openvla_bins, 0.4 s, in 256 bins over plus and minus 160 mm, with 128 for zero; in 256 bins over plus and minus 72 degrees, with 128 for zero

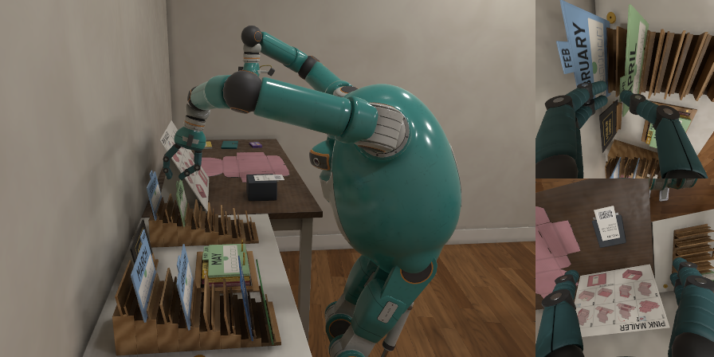R -59 -266 1651, -1 96 28, -3 28 -96, 126, tips 0 -75 146, 12 74 147, -12 74 147. L -255 -8 1354, -28 93 25, 95 24 18, 17, tips 0 2 142, 12 -32 146, -12 -32 147. Base. Camera 576, 1 -96 -28

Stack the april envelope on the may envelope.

128 128 128 128 128 128 255 128 128 128 128 128 128 128 128 128 125 127 136 128 128 129 35 128 128 128 128 128 128 128 128 128 128 128 128
